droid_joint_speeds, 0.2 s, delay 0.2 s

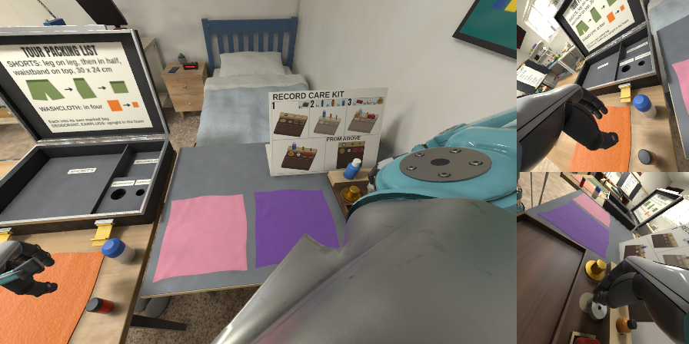R joints 65 119 -120 84 -4 52 53, 107 -611 56, -2 2 -100, 85 52 -1, 0, tips 15 41 125, 21 52 126, 4 52 125. L joints 57 39 -52 126 34 -99 62, 478 161 166, 0 -1 -100, -100 0 0, 40, tips 15 -19 124, 21 -74 125, 4 -74 125. Torso joints 287. Base. Head -46 49. Camera 130 -56 560, 46 -47 -75, -72 -70 0

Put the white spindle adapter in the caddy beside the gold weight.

[-0.03, -0.32, 0.09, -0.50, -0.29, 0.57, -0.43, 0.52, 0.000, -0.044, -0.002, -0.004, 0.037, -0.005, 0.000, 0.036, 0.002, 0.00, 0.00, 0.00, 0.00, 0.00, 0.00, 0.00, 0.59, 0.000, 0.000, 0.000, 0.000, 0.000, 0.000, 0.000, 0.000, 0.000, 0.000, 0.000, 0.000, 0.00, 0.00, 0.00]
